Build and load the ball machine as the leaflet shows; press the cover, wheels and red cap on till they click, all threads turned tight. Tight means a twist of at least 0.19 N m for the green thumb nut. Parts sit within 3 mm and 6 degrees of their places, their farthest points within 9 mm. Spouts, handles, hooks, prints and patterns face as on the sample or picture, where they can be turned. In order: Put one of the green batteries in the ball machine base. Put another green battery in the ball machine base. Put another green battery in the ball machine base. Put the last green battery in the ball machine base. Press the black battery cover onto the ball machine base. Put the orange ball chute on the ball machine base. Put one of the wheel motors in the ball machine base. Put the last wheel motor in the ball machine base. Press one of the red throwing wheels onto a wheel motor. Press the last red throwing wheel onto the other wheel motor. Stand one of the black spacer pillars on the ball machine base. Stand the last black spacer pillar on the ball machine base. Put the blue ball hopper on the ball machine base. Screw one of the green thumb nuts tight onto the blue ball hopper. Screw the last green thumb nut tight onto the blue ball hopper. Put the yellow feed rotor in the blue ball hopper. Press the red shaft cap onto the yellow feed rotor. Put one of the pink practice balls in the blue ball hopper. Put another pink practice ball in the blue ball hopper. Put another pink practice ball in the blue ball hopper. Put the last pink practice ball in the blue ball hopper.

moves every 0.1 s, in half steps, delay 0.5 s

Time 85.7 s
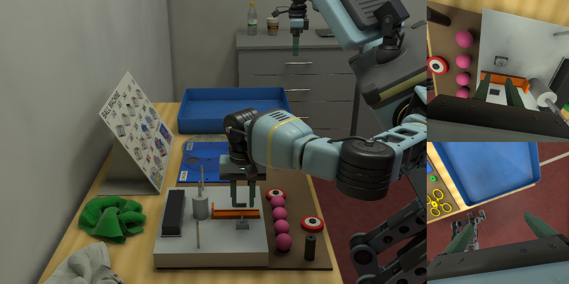C525 R577612691499600499515501599110e654571695 L517658498500600500400500509032e568603439

L507500599501518498500
L507500599500518500500
L509500600502518501500
L507502599502516501500
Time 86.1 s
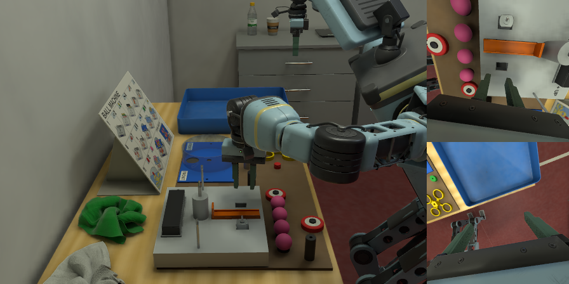C525 R577612691499600499515501599110e654571695 L519658520500600500403500522032e557600452

L507500599500516500500e472494589
L507502599500518500500e477492593
L507502599500518500500
L507502599502518501500
